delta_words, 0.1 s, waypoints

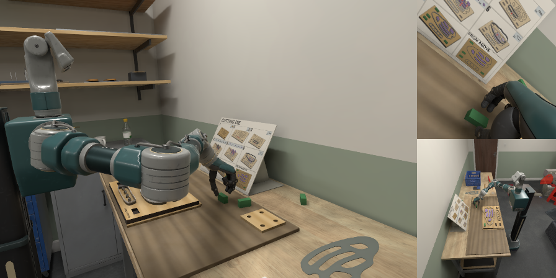R 32 361 872, 0 100 -1, 87 0 48, 33, tips 15 23 124, 23 71 125, 6 70 125, -10 41 66, -21 39 60. Base. Camera 416, -1 19 98, 100 5 0

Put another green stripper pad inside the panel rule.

R down 2 away 1 close 1t500500500i500500500m500500500l500500500
